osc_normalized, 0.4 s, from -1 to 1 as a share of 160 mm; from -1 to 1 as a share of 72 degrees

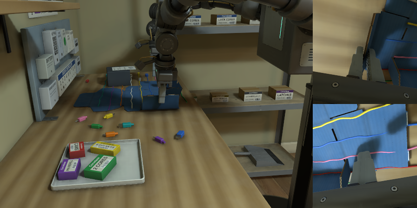R 573 -267 58, 5 21 -98, 12 -97 -20, 0. L 527 109 60, 9 -19 -98, 12 -97 21, 9. Base. Camera 487 1054 371, 6 -94 -33, -100 -5 -2

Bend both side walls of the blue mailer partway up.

[-0.002, 0.003, 0.012, -0.058, -0.017, 0.001, 1.00, 0.003, -0.010, 0.008, 0.063, 0.002, 0.003, 0.85, 0.000, 0.000, 0.000]
